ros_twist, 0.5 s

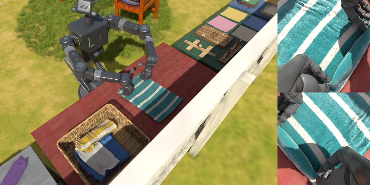R 566 -102 814, -68 0 -74, 69 34 -64, 3, tips 16 34 125, 21 52 126, 6 52 125, -13 47 122, -27 49 109. L 561 83 814, -68 0 -73, -69 34 64, 0, tips 12 -39 125, 22 -51 126, 3 -51 127, -12 -47 122, -28 -49 109. Base. Camera 1262 -702 1951, -41 45 -79, 72 69 2

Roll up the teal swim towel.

right_twist: {linear: {x: 0.003, y: -0.001, z: 0.000}, angular: {x: 0.00, y: -0.02, z: 0.00}}
right_gripper: {position: 0.000}
right_thumb: {thumb_x: -0.003, thumb_y: -0.008, thumb_z: 0.009}
right_index: {index_x: 0.000, index_y: 0.006, index_z: 0.004}
right_middle: {middle_x: -0.001, middle_y: 0.005, middle_z: 0.004}
right_ring: {ring_x: 0.000, ring_y: 0.003, ring_z: 0.001}
right_little: {little_x: -0.002, little_y: 0.003, little_z: 0.002}
left_twist: {linear: {x: 0.005, y: 0.000, z: -0.001}, angular: {x: -0.01, y: -0.01, z: 0.00}}
left_gripper: {position: 0.000}
left_thumb: {thumb_x: -0.001, thumb_y: 0.009, thumb_z: 0.007}
left_index: {index_x: 0.001, index_y: -0.006, index_z: 0.003}
left_middle: {middle_x: 0.000, middle_y: -0.007, middle_z: 0.002}
left_ring: {ring_x: 0.000, ring_y: -0.006, ring_z: 0.000}
left_little: {little_x: -0.003, little_y: -0.003, little_z: 0.000}
cmd_vel: {linear: {x: 0.000, y: 0.000}, angular: {z: 0.000}}
